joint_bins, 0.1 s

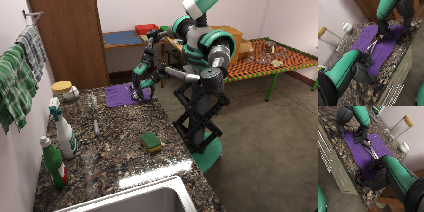R joints 62 57 -76 132 41 -65 48, 396 -74 161, 1 1 -100, 86 51 1, 36, tips 15 21 124, 21 72 126, 4 72 126, -12 73 122, -28 75 109. L joints 84 58 -98 132 44 -57 57, 404 84 161, 1 -1 -100, -87 49 -1, 36, tips 15 -21 124, 21 -73 125, 4 -72 125, -12 -73 122, -28 -74 110. Torso joints 294. Base. Camera 668 1126 826, -26 -78 -57, -95 32 -1

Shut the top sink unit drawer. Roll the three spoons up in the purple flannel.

128 128 128 128 128 128 128 96 128 128 128 128 128 128 128 128 128 128 128 128 128 128 128 128 128 128 128 127 128 128 97 128 128 128 128 128 128 128 128 128 128 128 128 128 128 128 128 128 128 128
